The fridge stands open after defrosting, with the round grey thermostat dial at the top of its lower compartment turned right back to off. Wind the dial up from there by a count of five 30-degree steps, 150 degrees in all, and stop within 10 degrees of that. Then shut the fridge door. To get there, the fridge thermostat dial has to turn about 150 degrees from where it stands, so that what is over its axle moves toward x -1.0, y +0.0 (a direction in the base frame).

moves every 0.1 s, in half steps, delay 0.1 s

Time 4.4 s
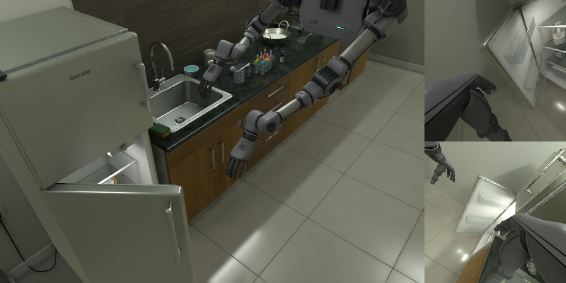C539 R491709612500600500432500427096t515488623i526605624m505606625r484606622l460602603e552660699 L515741508500600500569500573096t515512623i526395624m505394625r484394622l460398603e606662547

hold
L505502494499496503500t500497501i500503501m500504500r500504500l501503501
L515508487501492504500t500493501i499507501m500507500r501507500l501505503
L535516473498484508500t500490501i499510501m500510500r501510500l501507503
L555522457496474515500t500490500i499510500m500510500r501510500l501506503
L582526446496466522500t500490500i499509500m500511500r501510500l501505502
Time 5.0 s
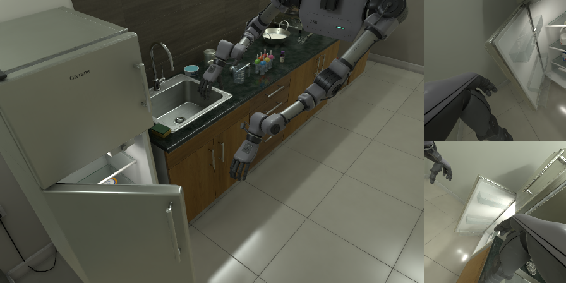C539 R491709612500600500432500427096t515488623i526605624m505606625r484606622l460602603e552660699 L519743504496600499563503578084t515503624i525404626m505403625r485403622l462404606e609665548

L600528441495460528500t500490500i499510500m500511500r501510500l501506502
L609522447493458532500t500489500i499510500m500511500r501510500l502508502
L613518456493458536500t500489500i499510500m500510500r501511500l502509501
L613510466496460539500t500489500i499510500m500510500r501511500l502509501
L611504474498462540500t500498500i500501500m500501500r501506500l502508500
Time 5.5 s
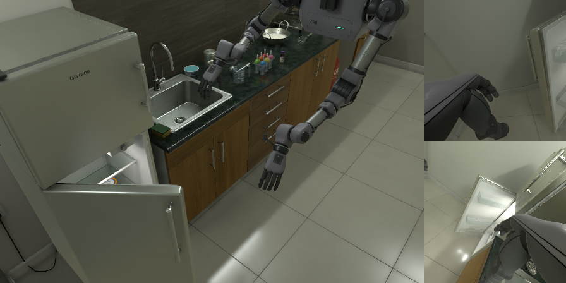C539 R492709612500600500432500427096t515488623i526605624m505606625r484606622l460602603e552660699 L544748490471595489529519594052t515487624i523420626m505420625r486420622l464417609e632681557

L608498484501464540500t500488498i500506499m500504499r500505500l502508500
L604494492504466541500t499500500i500504500m500503500r500502500l500501500
L598488501508466543500t500498500m500505500r500502500l500502500
L595484507511466544500t500495500i500503500m500501500l500502500
L590482511514466544500t501482497i499509498m500504499
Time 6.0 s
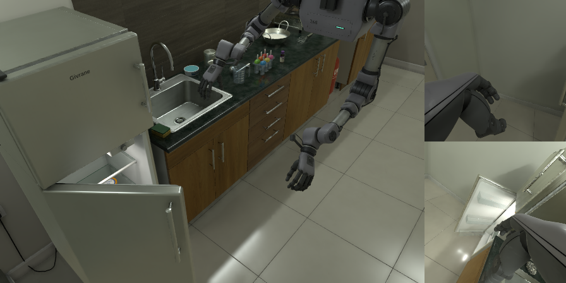C539 R491709612500600500432500427096t515488623i526605624m505606625r484606622l460602603e552660699 L570745487443580479491519598039t515480624i523427626m505426625r487426622l466424609e657687566

L586482511514468541500t501500500i500501500m500501500
L587480513515468543500t500507501i500497500
L585480517517468542500m500499501
L581480519517466542500
L577480520517466542500t500501500
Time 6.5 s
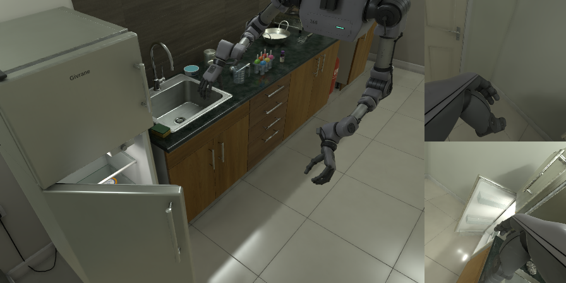C539 R491709612500600500432500427096t515488623i526605624m505606625r484606622l460602603e552660699 L592739490425558469460497592037t515479624i523427625m505427625r487426622l466426609e678686575

L572480520517468542500
L570480520517468542500
L569482523518466541500
L565482523518466541500
L562484523517468539500
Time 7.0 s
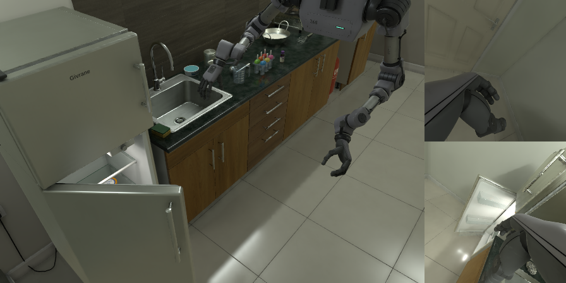C539 R492709612500600500432500427096t515488623i526605624m505606625r484606622l460602603e552660699 L610734495419536453442466574037t515479624i523427625m505427626r487426622l466426609e693681583

L562484523517466542500
L561486526517466542500
L559486525516466540500
L557488526517464539500
L557488526517464539500
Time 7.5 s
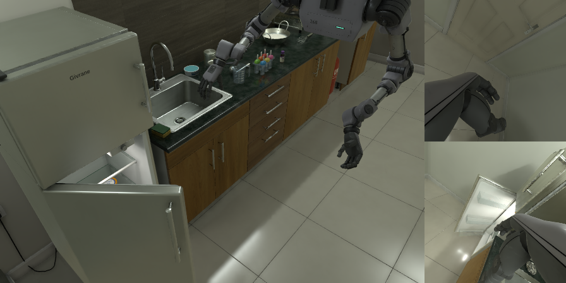C539 R491709612500600500432500427096t515488623i526605624m505606625r484606622l460602603e552660699 L626729501426516434442435549037t515479624i523427625m505427626r487426622l466426609e703674589

L554492526515466536500
L546492521512470531500
L534494518509476523500
L522496511506482515500
L512500506504490509500
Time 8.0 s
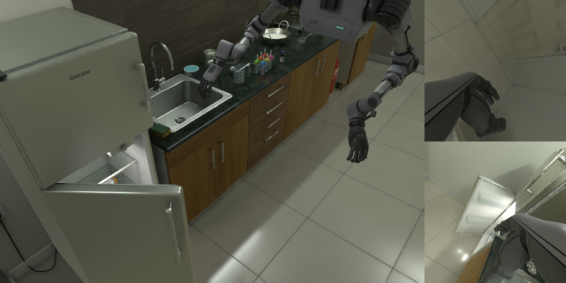C539 R492709612500600500432500427096t515488623i526605624m505606625r484606622l460602603e552660699 L638727506443507418452416527037t515479624i523427625m505427626r487426622l466426609e710668595

L504500502
hold
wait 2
B501501498
B504502491
B509504481
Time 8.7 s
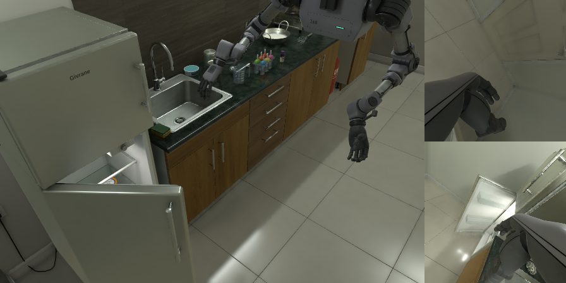C539 R492709612500600500431500427096t515488623i526605624m505606625r484606622l460602603e552660699 L639727506445506417454415524037t515479624i523427625m505427626r487426622l466426609e710668595

B514506471
B518508462
B522510453
B526512444
B530513437
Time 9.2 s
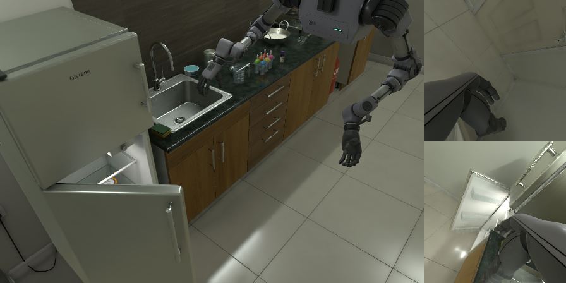C539 R490709620500600500424500435096t515488623i526605624m505606625r484606622l460602603e559660700 L625727499436506423457415529037t515479624i523427625m505427626r487426622l466426609e705668579

B533514431
B536515426
B538515422
B540516418
B540516415
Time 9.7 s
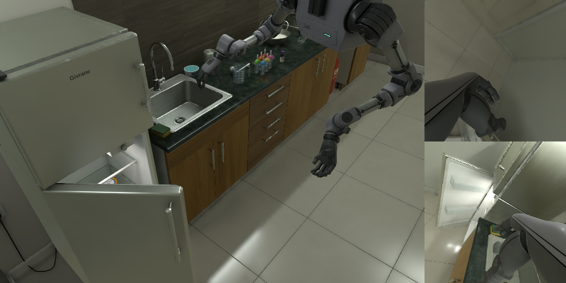C539 R488709637500600500410500456096t515488623i526605624m505606625r484606622l460602603e575660697 L589727486419506441465415539037t515479624i523427625m505427626r487426622l466426609e687668544

B542517412
B542517412
B541516415
B540516416
B538515420
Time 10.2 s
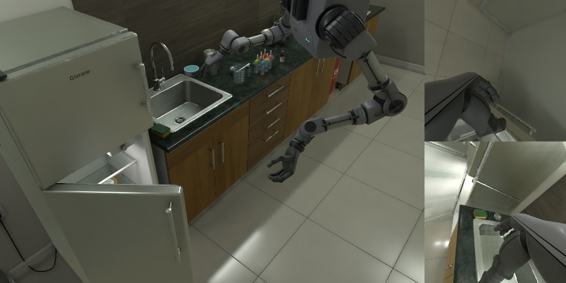C539 R492709658500600500401500485096t515488623i526605624m505606625r484606622l460602603e593660690 L542726484405506468479415548037t515479624i523427625m505427626r487426622l466426609e654668510

B536515424
B534514430
B531513435
B527512444
B523510451
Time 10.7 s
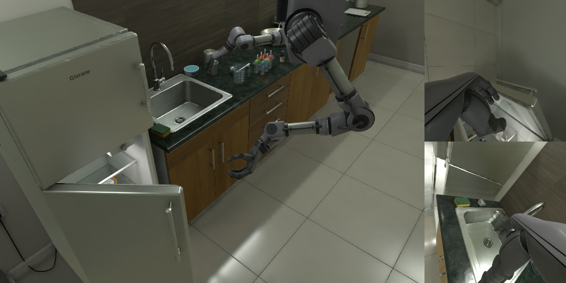C539 R500709675500600500401500512096t515488623i526605624m505606625r484606622l460602603e606660679 L503726493400506494492415552037t515479624i523427625m505427626r487426622l466426609e618668490

B519509459
B514507469
B510505478
B505502489
B502503493
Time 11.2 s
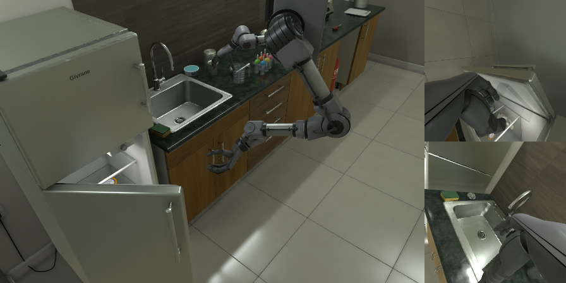C539 R506709682500600500403500525096t515488623i526605624m505606625r484606622l460602603e612660672 L485726502400506508499415552037t515479624i523427625m505427626r487426622l466426609e598668483

B501509488
B503519476
B506529461
B508539448
B509546438
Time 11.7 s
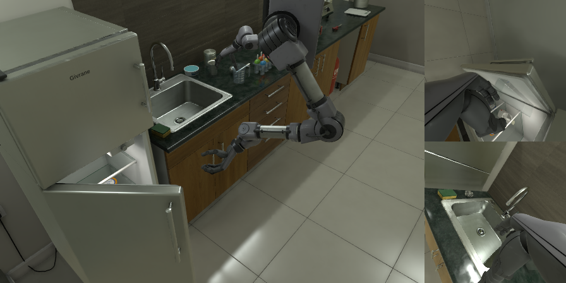C539 R512709681500600500405500531096t515488623i526605624m505606625r484606622l460602603e616660663 L478727503401506515502415552037t515479624i523427625m505427626r487426622l466426609e589668475

B511552430
B512555424
B513558420
B513559419
B513558422
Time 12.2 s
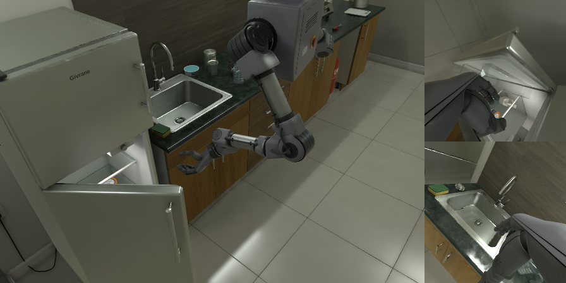C539 R530709669500600500416500554096t515488623i526605624m505606625r484606622l460602603e626660626 L452727505408506539515415550037t515479624i523427625m505427626r487426622l466426609e553668451

B512555425
B511550432
B509542442
B507535453
B505526465
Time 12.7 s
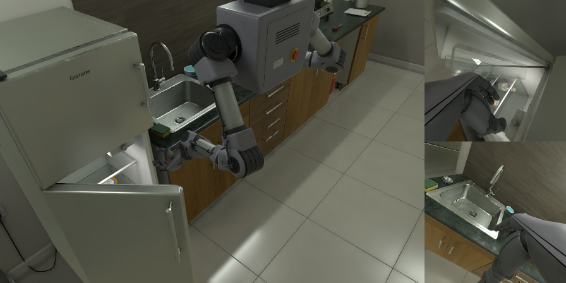C539 R544709653500600500432500573096t515488623i526605624m505606625r484606622l460602603e626660587 L428726513421506560527415544037t515479624i523427625m505427626r487426622l466426609e512668436

B503516478
hold
hold
hold
hold
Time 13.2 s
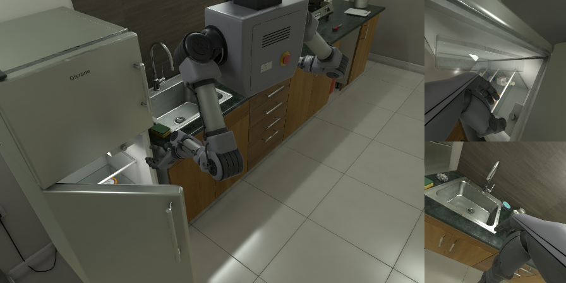C539 R547709648500600500438500578096t515488623i526605624m505606625r484606622l460602603e625660576 L422727517425506566530415542037t515479624i523427625m505427626r487426622l466426609e500668434

hold
hold
R500502500 L500502500
R500512500e500512500 L500512500e500512500
R500530500e500530500 L500530500e500530500
R500546500e499546498 L500546500e501544502
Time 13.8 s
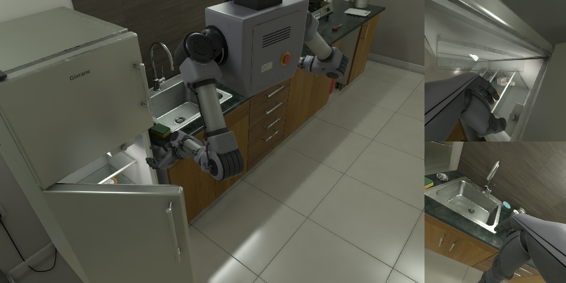C539 R547710648500600500437500578096t515488623i526605624m505606625r484606622l460602603e624661576 L422727517425506566530415542037t515479624i523427625m505427626r487426622l466426609e500668434

R500554500e494554495 L500552500e502548503
R500552500e494552495 L500550500e501546502
R500546500e499546498 L500546500e500544500
R500532500e508532509 L500534500e498540494
R500516500e508516509 Le498526494
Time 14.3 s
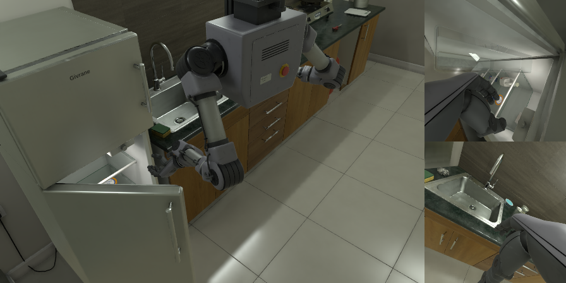C539 R547722648500600500437500578096t515488623i526605624m505606625r484606622l460602603e624673575 L422740517425506566530415542037t515479624i523427625m505427626r487426622l466426609e500680434

hold
hold
hold
L500502500
L498502501
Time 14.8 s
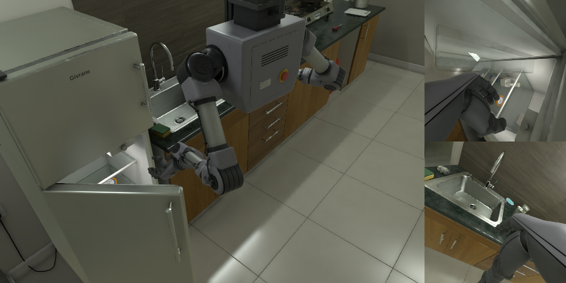C539 R547724648500600500437500578096t515488623i526605624m505606625r484606622l460602603e625676576 L422742517425506566530415542037t515479624i523427625m505427626r487426622l466426609e500683434

L490502510
L476504519
L456508538501502502500
L435514554502502503500
L422516566503502505500
